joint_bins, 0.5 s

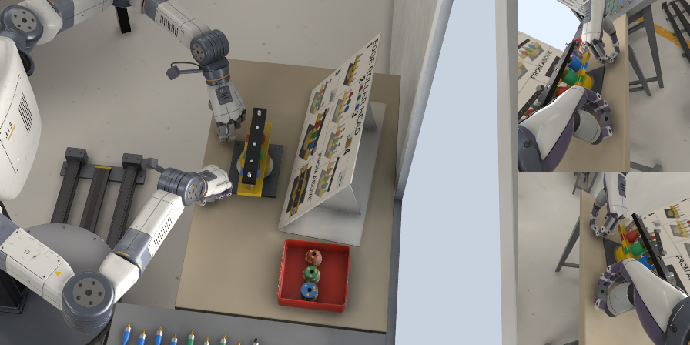R joints 79 29 -91 100 -110 49 -165, 529 21 16, 0 0 -100, 50 87 0, 23, tips 15 27 125, 24 65 125, 7 65 125, -10 40 65, -22 39 58. L joints 56 58 -61 103 87 -59 -23, 532 214 17, 0 0 -100, -50 87 0, 22, tips 15 -27 125, 24 -65 126, 7 -64 126, -10 -40 64, -22 -39 58. Torso joints 660. Base. Camera 798 -1005 1768, -8 53 -84, 99 13 -1

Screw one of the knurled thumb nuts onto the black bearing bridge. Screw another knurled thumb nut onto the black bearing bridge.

151 126 141 128 147 151 138 22 128 127 128 128 127 128 128 128 128 128 128 125 128 128 126 152 125 139 131 131 102 153 20 128 128 128 128 129 128 128 128 128 128 128 125 128 127 125 128 128 128 128
